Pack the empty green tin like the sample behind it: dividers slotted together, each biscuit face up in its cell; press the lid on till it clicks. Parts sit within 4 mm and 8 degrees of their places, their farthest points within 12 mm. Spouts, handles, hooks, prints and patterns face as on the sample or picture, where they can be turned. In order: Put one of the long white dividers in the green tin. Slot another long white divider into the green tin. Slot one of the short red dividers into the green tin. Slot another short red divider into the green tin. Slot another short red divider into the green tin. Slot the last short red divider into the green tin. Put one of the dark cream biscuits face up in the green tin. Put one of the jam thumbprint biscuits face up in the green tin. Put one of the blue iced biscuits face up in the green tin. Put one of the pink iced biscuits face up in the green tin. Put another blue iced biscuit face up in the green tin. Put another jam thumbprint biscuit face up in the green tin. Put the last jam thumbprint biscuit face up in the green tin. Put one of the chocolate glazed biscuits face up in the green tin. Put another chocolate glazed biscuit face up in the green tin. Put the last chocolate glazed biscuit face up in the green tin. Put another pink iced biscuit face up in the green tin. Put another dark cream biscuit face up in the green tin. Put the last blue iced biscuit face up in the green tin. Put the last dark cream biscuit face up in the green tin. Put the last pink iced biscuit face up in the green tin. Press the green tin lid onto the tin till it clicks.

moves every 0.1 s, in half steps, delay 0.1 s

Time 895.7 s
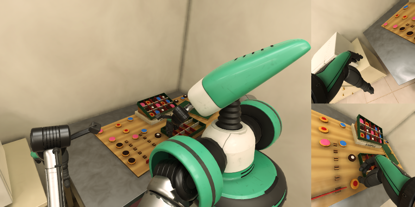C527 R526648450499600501484499599015t515532625i524562626m506561626r490540566l479539560e597574471 L434608346500600500566500425096t515512623i521394624m504394625r487393622l472396602e478616272

R465506444500458500500
R465506444498460501500e467492493
R462508443497460499500
R463512445499460498500
R464518447500460500500
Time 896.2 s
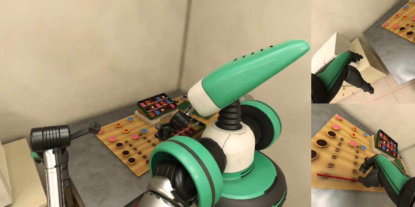C527 R518650437500600501453499588015t515532625i524562626m506561626r490540566l479539560e589573469 L434608346500600500566500425096t515512623i521394624m504394625r487393622l472396602e478616272

R473520458498464501500
R482520471498474501500
R492514486500484500500
R497508495
hold
